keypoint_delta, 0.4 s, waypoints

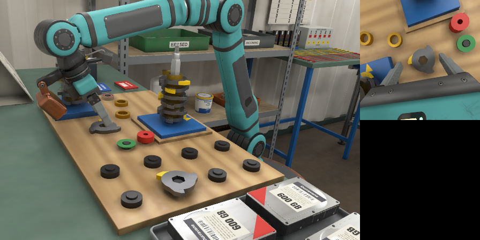R -183 337 834, 40 89 22, 47 0 -88, 94. Camera 1255, 3 38 93, 100 -8 0

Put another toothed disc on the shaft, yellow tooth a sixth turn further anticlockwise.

R499526499
